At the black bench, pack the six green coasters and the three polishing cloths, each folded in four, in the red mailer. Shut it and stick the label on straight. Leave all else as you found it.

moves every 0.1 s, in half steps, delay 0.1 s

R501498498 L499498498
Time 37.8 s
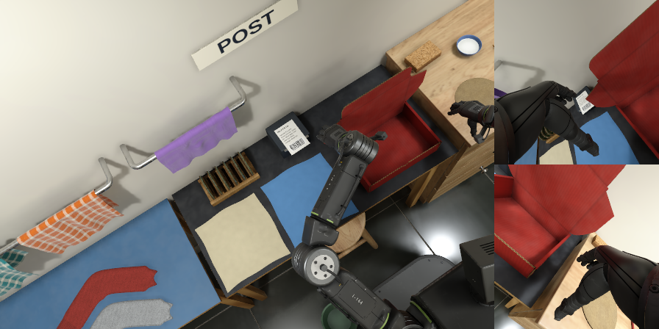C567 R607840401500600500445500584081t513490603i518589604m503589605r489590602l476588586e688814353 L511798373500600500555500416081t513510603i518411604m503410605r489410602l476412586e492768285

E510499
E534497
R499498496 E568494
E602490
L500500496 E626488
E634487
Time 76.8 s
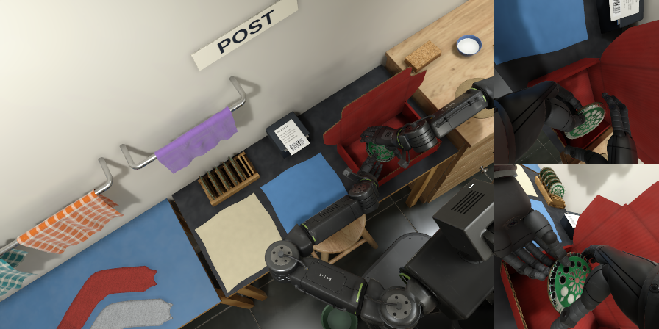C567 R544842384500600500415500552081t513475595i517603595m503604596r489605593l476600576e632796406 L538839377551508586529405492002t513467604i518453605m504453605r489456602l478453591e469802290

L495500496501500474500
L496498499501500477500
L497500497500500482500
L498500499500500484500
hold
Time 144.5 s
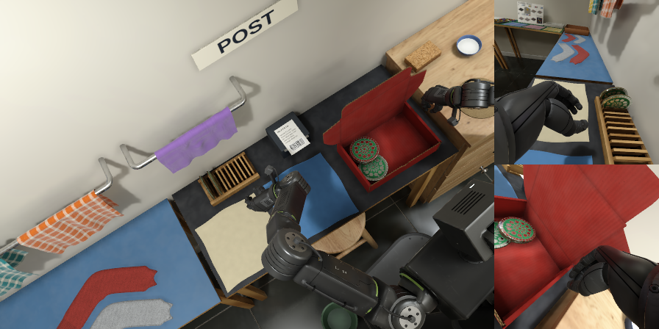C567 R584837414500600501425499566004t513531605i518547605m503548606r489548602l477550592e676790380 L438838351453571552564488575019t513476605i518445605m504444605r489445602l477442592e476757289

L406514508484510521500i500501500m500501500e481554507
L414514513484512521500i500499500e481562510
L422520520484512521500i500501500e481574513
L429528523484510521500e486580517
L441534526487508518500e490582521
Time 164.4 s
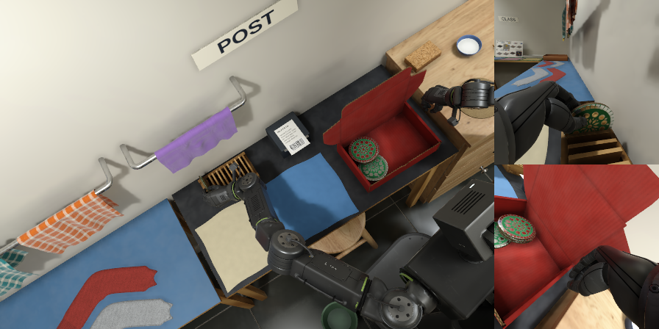C567 R584837414500600501425499566004t513531605i518547605m503548606r489548602l477550592e676789380 L398854360442568545573519565004t513472605i518455605m503456606r489455602l476455591e472796296

Lt501485496i499503498m500502499r500501500
Lt502480493i499506496m501505498r500502499l501501500
Li499508496m501506497l501501500
Li499510496m501508496r501504499
L501494496t501484494r501503499
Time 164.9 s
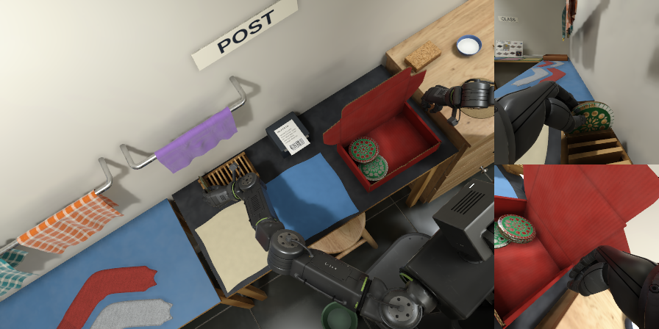C567 R584837414500600501425500566004t513531605i518547605m503548606r489548602l477550592e676789380 L398854361442568545573519565001t513468604i517455605m504455606r489454602l476457592e472796296

L501486496
L501474498r500504498l501501499
L501462498
L501452498
L501446496
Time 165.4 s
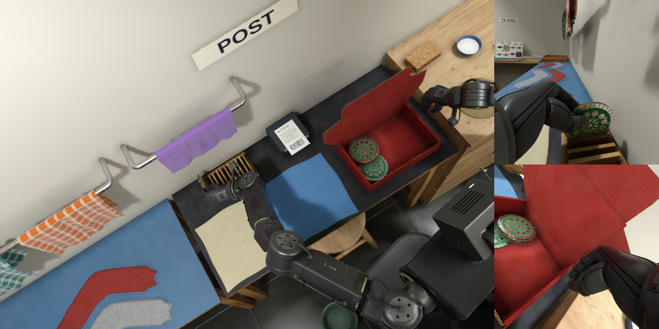C567 R584837414500600501425500566004t513531605i518547605m503548606r489548602l477550592e676789380 L398849360442568545573519565001t513469604i516455605m504456605r489455602l476458591e471794295

L504448495501498498500
L514454493507494492500
L529462488512490486500i501509496m500505497r501500500l501499500
L558466482519488482500
L587468472520488477500
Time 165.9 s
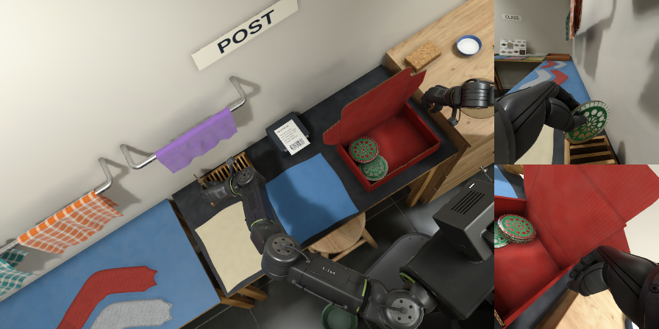C567 R584837414500600501425500566004t513531605i518547605m503548606r489548602l477550592e676789380 L401840360444569546572513568001t514469604i517455605m504457605r490457601l477458591e469787291

L613472468521488476500e486448446
L625476468521486476500e497436458
L627484472521486476500e508428478
L622490479519486475500e518424497
L617496485518486476500e523428507
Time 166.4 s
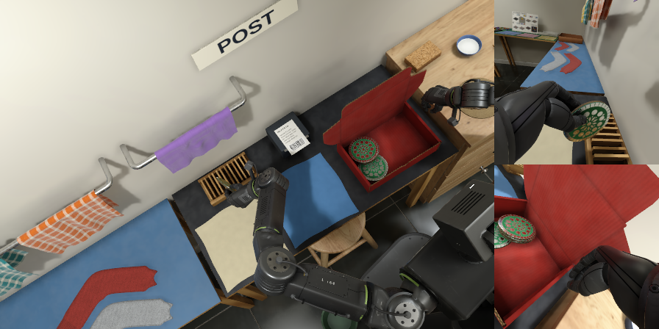C567 R584837413500600501425500566004t513531605i518547605m503548606r489548602l477550592e676790380 L426834354451570552565490575001t514469604i518455605m504456605r490457601l477457591e467774281

L611498488517486478500e527436515
L610500492516488479500e528444519
L610500495516488479500e527452521
L612500496516490479500e530454523
L613500498516488479500t499483494i499508497l500499500e530458526
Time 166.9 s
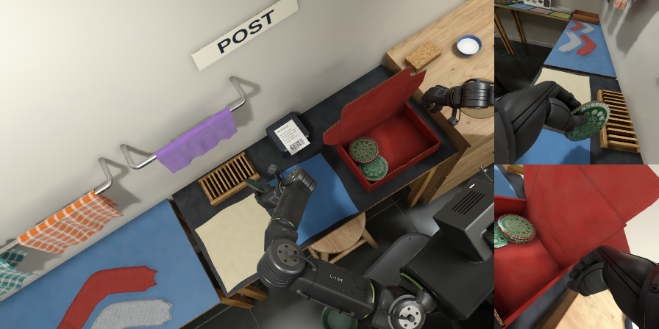C567 R584837414500600501425500566004t513531605i518547605m503548606r489548602l477550592e675790380 L450834352457570557555471578001t514469604i518455605m504456605r490457601l477457591e473760283

L615502499516490479500e527470526
L614500503516488479500e530470529
L614500506516490479500e534472534
L613500510516490479500e534476537
L612500515517490480500
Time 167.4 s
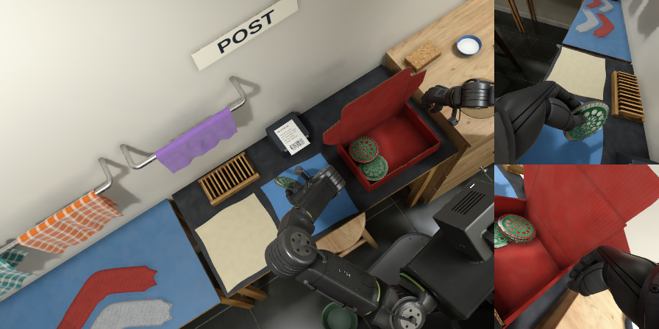C567 R584837414500600501425500566004t513531605i518547605m503548606r489548602l477550592e675790380 L475834353462569562543454578001t514469605i518455605m504456605r490457601l477456591e479752289

L608502519517488480500
L604502524517488480500
L600502528516490479500
L599500535517490478500
L597502541518488479500
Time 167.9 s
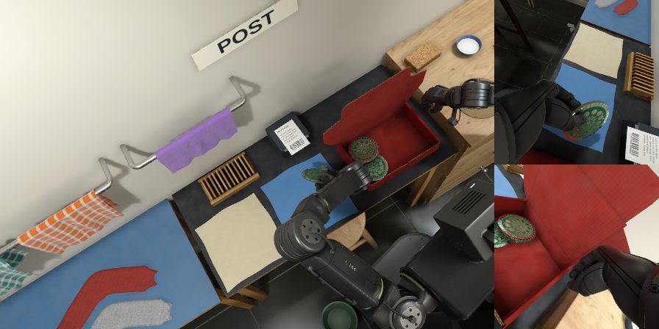C567 R584837414500600501425500566004t513531605i518547605m503548606r489548602l477550592e675789380 L497834358466566567530440574001t514469605i518455605m504456605r490457601l477456591e485751297

L600504550520488477500e535514554
L606508555521488476500e541518559
L611512559521488476500e544522562
L612514560522486474500e538538562
L603518558522486474500e534546559
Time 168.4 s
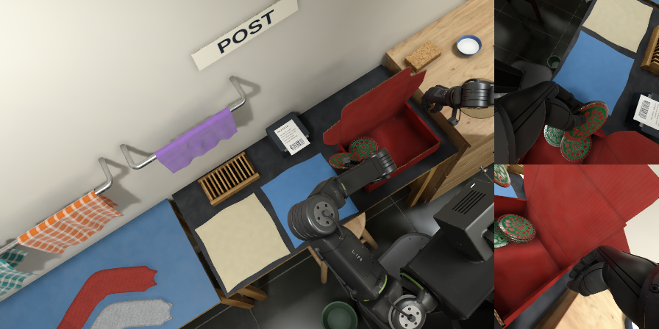C567 R584837414500600501425500566004t513531605i518547605m503548606r489548602l477550592e675789380 L520836370469561573512427567001t514469605i518455605m504456605r490457601l477456591e492754308

L593520551522488474500e522556548
L574522540521488476500e505564536
L553526530521488476500e493570526
L530536523519490482500e483576517
L510546522515494486500e484572512
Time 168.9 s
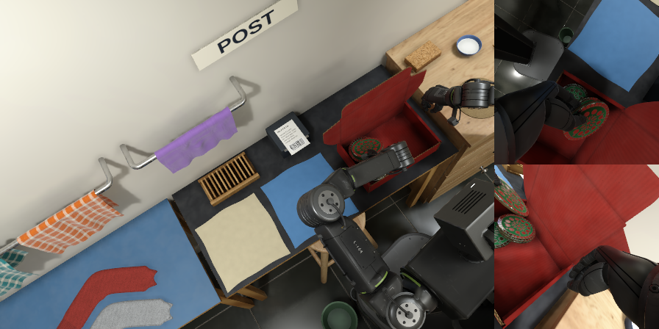C567 R584837414500600501425499566004t513531605i518547605m503548606r489548602l477550592e675790380 L537840380472555579492417555001t513469605i518455605m504456605r490457601l477456591e496766318

L496554523511496491500e482576508
L492556525507496492500e488572508
L490548521505496494500e490562505
L493538515504498495500
L495522506
